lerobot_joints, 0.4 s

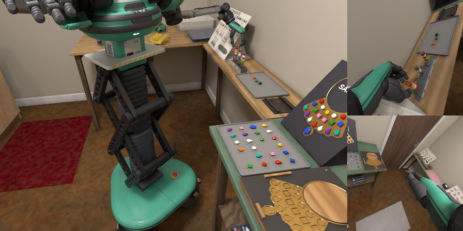R joints 66 111 -33 127 102 -76 25, 341 -378 1263, 0 0 -100, 100 0 0, 30, tips 55 104 74, 27 143 97, 5 153 102, -18 145 97, -40 123 85. L joints -48 32 76 77 86 -69 -56, 58 726 918, 0 0 -100, -96 -28 0, 25, tips 15 -27 124, 21 -67 125, 4 -66 125, -13 -67 122, -28 -69 109. Torso joints 353. Base. Camera 799 -507 1334, -62 57 -55, 70 72 -4
{"right_j1.pos": 66.1, "right_j2.pos": 110.7, "right_j3.pos": -33.4, "right_j4.pos": 126.8, "right_j5.pos": 102.5, "right_j6.pos": -75.6, "right_j7.pos": 24.7, "right_grip.pos": 31, "right_thumb_x.pos": 55.2, "right_thumb_y.pos": 103.7, "right_thumb_z.pos": 74.4, "right_index_x.pos": 26.6, "right_index_y.pos": 143.1, "right_index_z.pos": 97.2, "right_middle_x.pos": 4.5, "right_middle_y.pos": 153.3, "right_middle_z.pos": 102.2, "right_ring_x.pos": -17.6, "right_ring_y.pos": 144.7, "right_ring_z.pos": 97.3, "right_little_x.pos": -39.8, "right_little_y.pos": 122.6, "right_little_z.pos": 85.4, "left_j1.pos": -48.1, "left_j2.pos": 32.2, "left_j3.pos": 76.0, "left_j4.pos": 77.3, "left_j5.pos": 85.7, "left_j6.pos": -68.9, "left_j7.pos": -55.9, "left_grip.pos": 26, "left_thumb_x.pos": 14.7, "left_thumb_y.pos": -26.9, "left_thumb_z.pos": 124.2, "left_index_x.pos": 21.4, "left_index_y.pos": -67.4, "left_index_z.pos": 125.1, "left_middle_x.pos": 3.7, "left_middle_y.pos": -66.3, "left_middle_z.pos": 125.4, "left_ring_x.pos": -12.8, "left_ring_y.pos": -67.1, "left_ring_z.pos": 121.6, "left_little_x.pos": -27.6, "left_little_y.pos": -68.7, "left_little_z.pos": 108.9, "t1.pos": 352.9, "forward.pos": 0.0, "left.pos": 0.0, "turn_left.pos": 0.0}

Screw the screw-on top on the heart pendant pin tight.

{"right_j1.pos": 66.1, "right_j2.pos": 110.6, "right_j3.pos": -33.2, "right_j4.pos": 126.7, "right_j5.pos": 102.5, "right_j6.pos": -75.7, "right_j7.pos": 24.7, "right_grip.pos": 31, "right_thumb_x.pos": 55.2, "right_thumb_y.pos": 103.6, "right_thumb_z.pos": 74.4, "right_index_x.pos": 26.7, "right_index_y.pos": 143.2, "right_index_z.pos": 97.1, "right_middle_x.pos": 4.5, "right_middle_y.pos": 153.4, "right_middle_z.pos": 101.3, "right_ring_x.pos": -17.8, "right_ring_y.pos": 144.4, "right_ring_z.pos": 97.8, "right_little_x.pos": -39.9, "right_little_y.pos": 122.6, "right_little_z.pos": 85.3, "left_j1.pos": -49.5, "left_j2.pos": 24.1, "left_j3.pos": 73.9, "left_j4.pos": 93.2, "left_j5.pos": 63.9, "left_j6.pos": -57.6, "left_j7.pos": -14.1, "left_grip.pos": 14, "left_thumb_x.pos": 14.7, "left_thumb_y.pos": -32.8, "left_thumb_z.pos": 124.2, "left_index_x.pos": 21.4, "left_index_y.pos": -63.3, "left_index_z.pos": 125.1, "left_middle_x.pos": 3.7, "left_middle_y.pos": -59.8, "left_middle_z.pos": 125.5, "left_ring_x.pos": -12.8, "left_ring_y.pos": -60.4, "left_ring_z.pos": 121.7, "left_little_x.pos": -27.7, "left_little_y.pos": -62.5, "left_little_z.pos": 108.9, "t1.pos": 352.4, "forward.pos": 0.0, "left.pos": 0.0, "turn_left.pos": 0.0}
